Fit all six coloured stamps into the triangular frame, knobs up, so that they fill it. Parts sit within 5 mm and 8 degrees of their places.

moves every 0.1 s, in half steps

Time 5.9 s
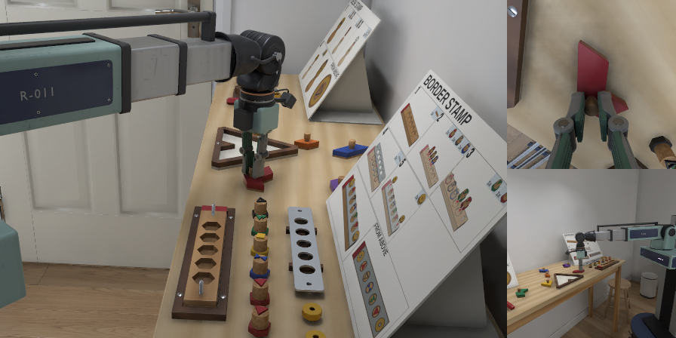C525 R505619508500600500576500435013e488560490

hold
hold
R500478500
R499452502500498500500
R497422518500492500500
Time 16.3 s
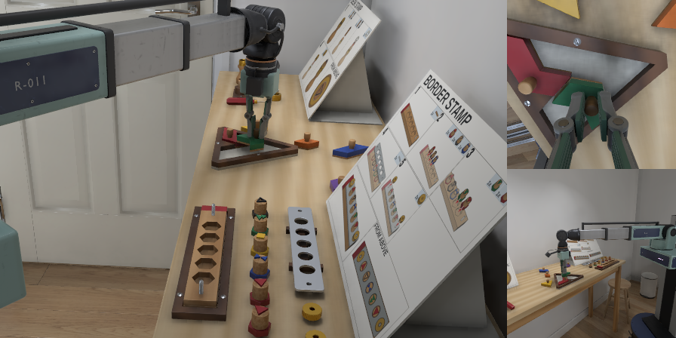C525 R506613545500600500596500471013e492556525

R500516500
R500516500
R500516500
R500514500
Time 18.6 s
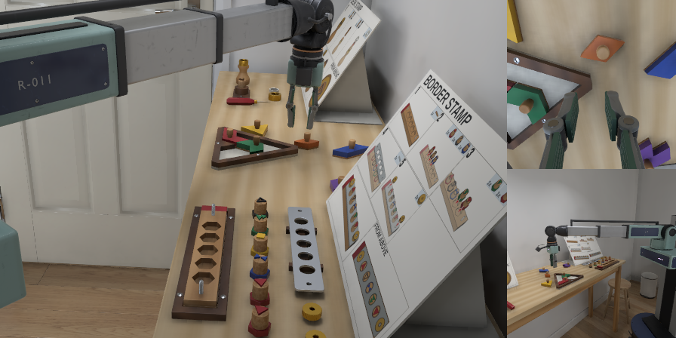C525 R530607548499600500599501483028e514551529

R651498513501478498500
R645504511501478498500
R622516510500482500500
R589524509500486500500
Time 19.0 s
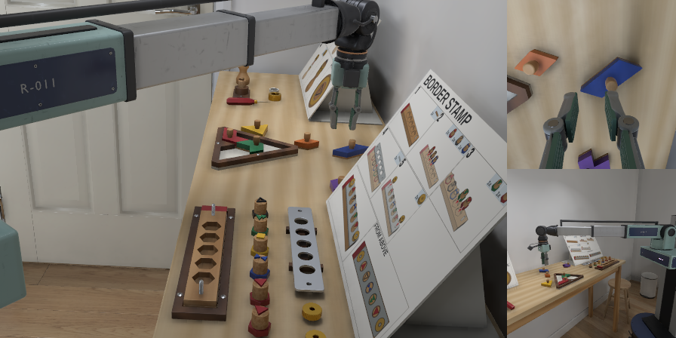C525 R556608550499600500600501496028e536551532

R551520503
R523512501
hold
hold
hold
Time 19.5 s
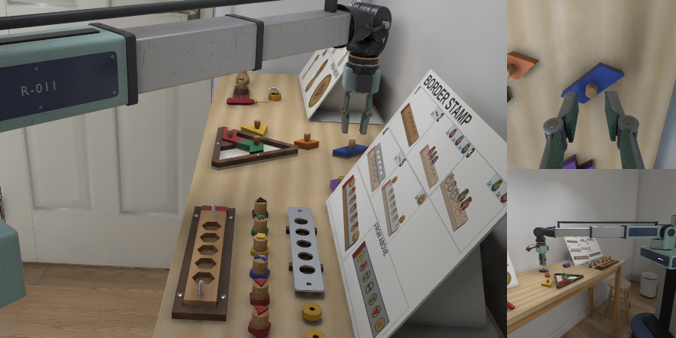C525 R560610550500600500600500499028e542553533

R500518500
R500536500
R500548500
R500548500
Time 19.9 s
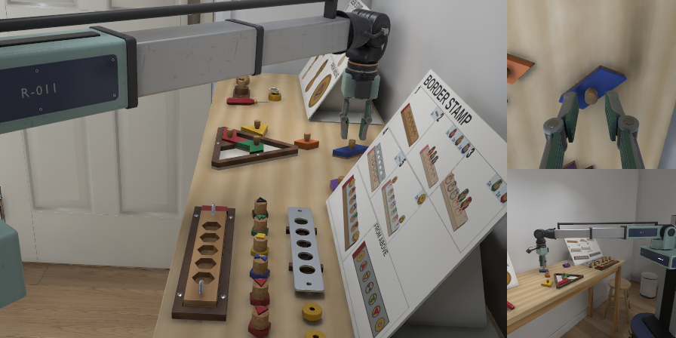C525 R560613550500600500600500499028e542557533

R500532500
hold
hold
hold
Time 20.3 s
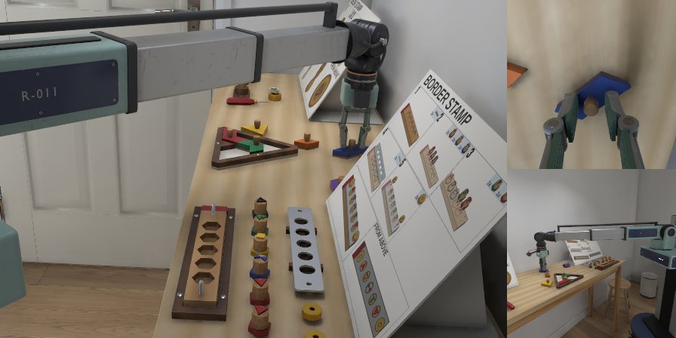C525 R560619550500600500600500499028e542561533

hold
R500500500500500500472
hold
hold
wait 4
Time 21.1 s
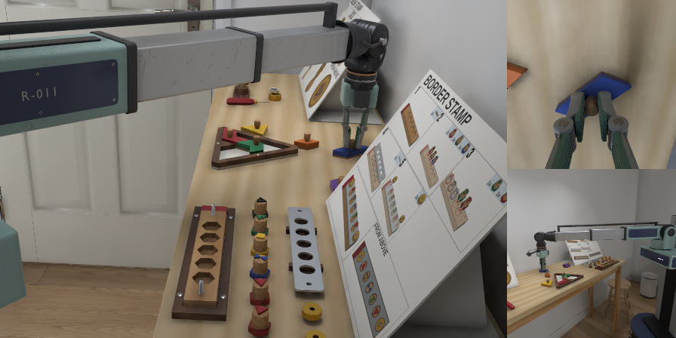C525 R560619550500600500600500499013e542561533

hold
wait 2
R500478500
R497452501
R484420504500510500500
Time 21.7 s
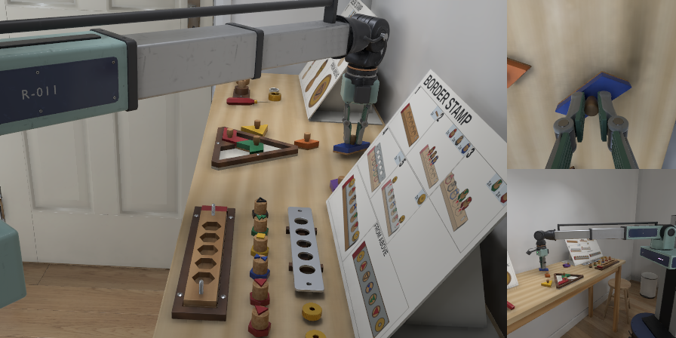C525 R560615551500600500600500498013e542558533

R465404506500520500500
R431414508500540500500
R402438512498558499500
R381464513498570499500
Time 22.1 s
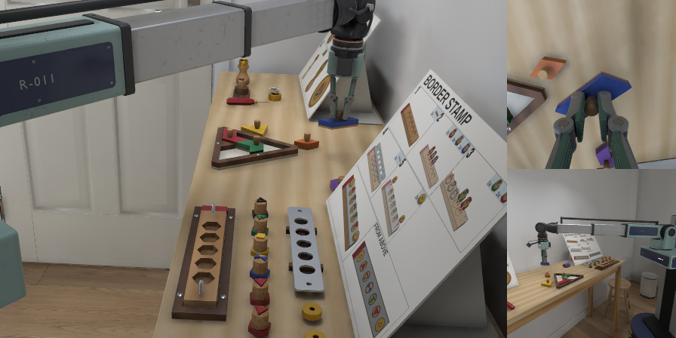C525 R549602552500600500597500476013e534546533

R374480516500576500500
R370490514500576500500
R370498514502578501500
R369506516499578502500
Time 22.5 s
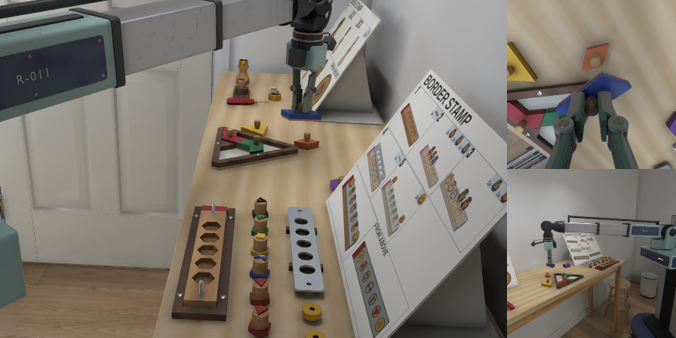C525 R528600554501600500578499437013e514544534

R369514516499578502500
R374528516499574502500
R383542514500570500500
R414556509500552500500
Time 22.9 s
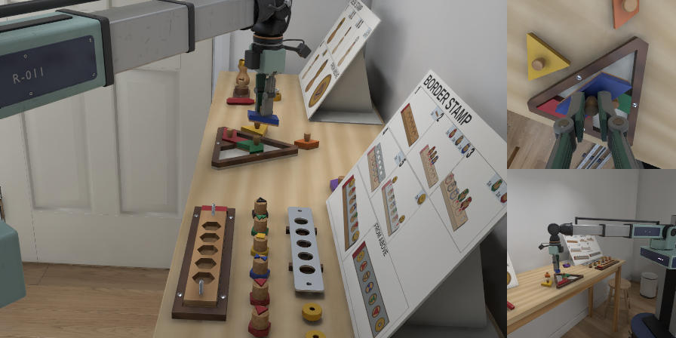C525 R508605557500600500546499411013e496547536

R448560505500532500500
R479546502
R491526501
R497510501502502501500
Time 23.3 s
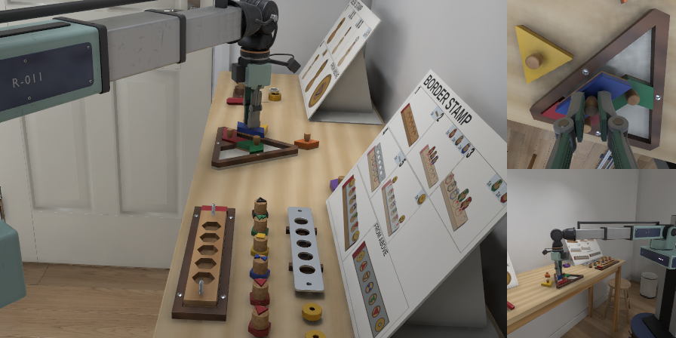C525 R503611557500600499538499407013e490554536

hold
R500500500
hold
R500500500
R501504498
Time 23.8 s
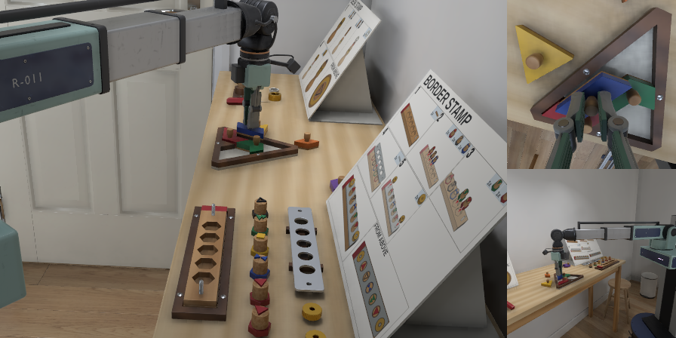C525 R503612557500600500537500407013e490555536

R501510498
R501512498
R500514500
R500514500
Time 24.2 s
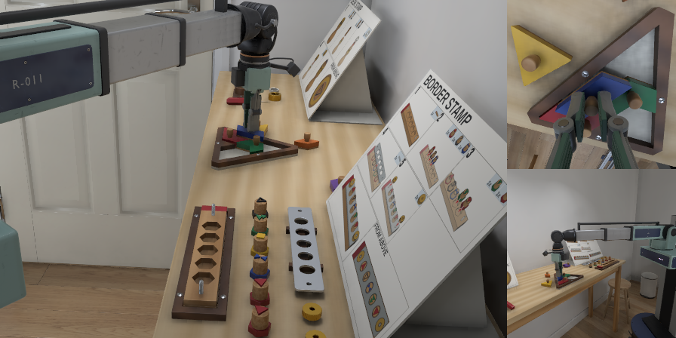C525 R503614557500600500537500407013e490556536

R500516500
R500516500
R500514500
R500514500
